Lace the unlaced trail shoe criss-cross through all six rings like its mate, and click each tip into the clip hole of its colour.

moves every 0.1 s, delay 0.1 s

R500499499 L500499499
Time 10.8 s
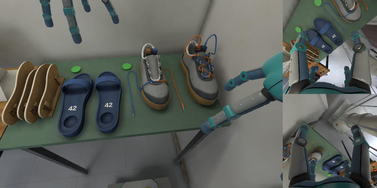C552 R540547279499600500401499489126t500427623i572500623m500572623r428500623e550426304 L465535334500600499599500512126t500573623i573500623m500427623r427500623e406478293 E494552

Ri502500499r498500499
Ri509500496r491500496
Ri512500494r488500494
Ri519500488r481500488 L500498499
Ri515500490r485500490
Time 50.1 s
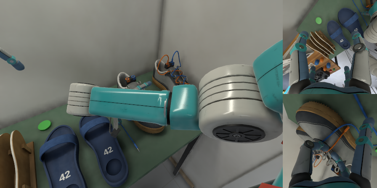C544 R493593337551568553437488577013t500487611i593500611m500513611r404500608e533537289 L421537303500600499580500559126t500573623i573500623m500427623r427500623e391480238 E464544

R502501502
R502500501
hold
Rt500504500m500496500
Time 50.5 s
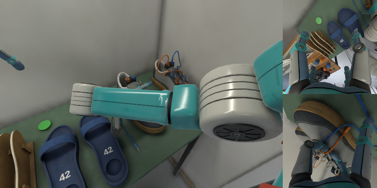C544 R493594338550569553437488577012t500487611i593500611m500513611r404500608e533537290 L421537303500600499580500559126t500573623i573500623m500427623r427500623e391480238 E464544

Rt500505500m500495500
Rt500505500
Rt500505500m500495500
Rt500505500m500495500
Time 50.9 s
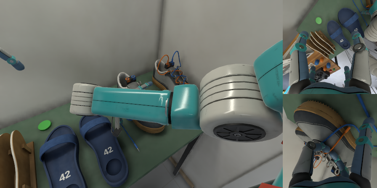C544 R494594338550569553437488577003t500492611i593500611m500508611r404500608e533537290 L421537303500600499580500559126t500573623i573500623m500427623r427500623e391480238 E464544

Rt500505500m500495500
Rt500506499m500494501
Rt500502498m500498498
Rt500506496i502500498m500493495r501500501
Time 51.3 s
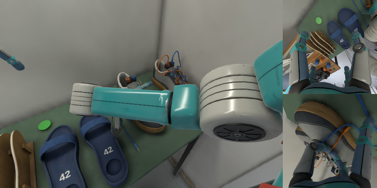C544 R493594338550569553437488577000t500495614i593500611m500507614r404500608e533537290 L421537303500600499580500559126t500573623i573500623m500427623r427500623e391480238 E464544

R501500500t500507494i499500501m500491493r503500503
R500499499i497500503r505500504
R499496497i496500503r505500504
R497493496499500501500i496500503r505500504
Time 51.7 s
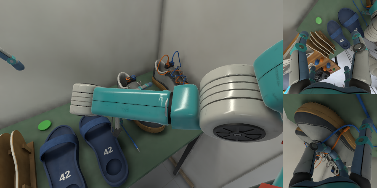C544 R493594338551568553437488577000t500495613i591500613m500507613r407500611e533537290 L421537303500600499580500559126t500573623i573500623m500427623r427500623e391480238 E464544

R494490495497499507500i497500502r505500504
R493489495495499513500i497500502r506500504
R494488496493499517500i497500502r506500504
R494488496493499518500i497500502r506500504
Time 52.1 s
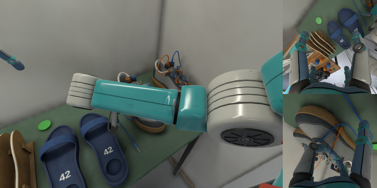C544 R491591336540577549438484577000t500495613i587500616m500507613r413500616e536539288 L421537303500600499580500559126t500573623i573500623m500427623r427500623e391480238 E464544

R494488496494498518500i497500502r506500503
R494488496494498516500r505500503
R496492498496499510500
R499497499
